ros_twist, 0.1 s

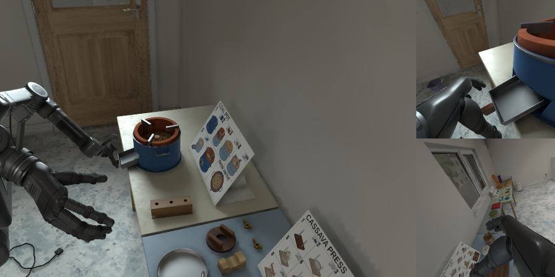R 299 -446 677, 88 -9 -46, -11 -99 -2, 96, tips 15 -12 123, 21 106 124, 4 106 125, -13 107 122, -28 104 102. L 437 442 37, 42 0 -91, -8 -100 -4, 96, tips 15 12 123, 23 -106 124, 6 -106 125, -10 -41 66, -21 -39 60. Base. Camera 267 -957 1194, 34 72 -60, 92 -39 5

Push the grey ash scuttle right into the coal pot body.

right_twist: {linear: {x: -0.005, y: 0.000, z: 0.001}, angular: {x: 0.00, y: 0.00, z: 0.00}}
right_gripper: {position: 0.096}
right_thumb: {thumb_x: 0.000, thumb_y: 0.000, thumb_z: 0.000}
right_index: {index_x: 0.000, index_y: 0.000, index_z: 0.000}
right_middle: {middle_x: 0.000, middle_y: 0.000, middle_z: 0.000}
right_ring: {ring_x: 0.000, ring_y: 0.000, ring_z: 0.000}
right_little: {little_x: 0.000, little_y: 0.000, little_z: 0.000}
left_twist: {linear: {x: -0.146, y: 0.096, z: -0.018}, angular: {x: -0.07, y: 0.01, z: 0.01}}
left_gripper: {position: 0.096}
left_thumb: {thumb_x: 0.000, thumb_y: 0.000, thumb_z: 0.000}
left_index: {index_x: 0.000, index_y: 0.000, index_z: 0.000}
left_middle: {middle_x: 0.000, middle_y: 0.000, middle_z: 0.000}
left_ring: {ring_x: 0.000, ring_y: 0.000, ring_z: 0.000}
left_little: {little_x: 0.000, little_y: 0.000, little_z: 0.000}
cmd_vel: {linear: {x: 0.000, y: 0.000}, angular: {z: 0.00}}
